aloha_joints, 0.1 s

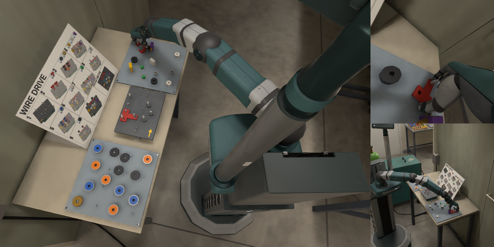R joints -39 79 43 21 -13, 655 497 876, 10 -9 -99, 65 76 0, 44, tips 15 6 124, 15 86 125, 6 44 71. Torso joints 728. Base. Camera -196 330 1827, 39 -5 -92, -2 -100 5
[-0.686, 1.380, 0.744, 0.363, -0.224, 0.46, 0.015, 0.006, 0.124, 0.015, 0.086, 0.125, 0.006, 0.044, 0.071, 0.728, 0.000, 0.000, 0.000]

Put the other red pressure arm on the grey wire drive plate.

[-0.687, 1.382, 0.742, 0.365, -0.222, 0.50, 0.015, 0.004, 0.124, 0.014, 0.089, 0.125, 0.006, 0.044, 0.071, 0.728, 0.000, 0.000, 0.000]
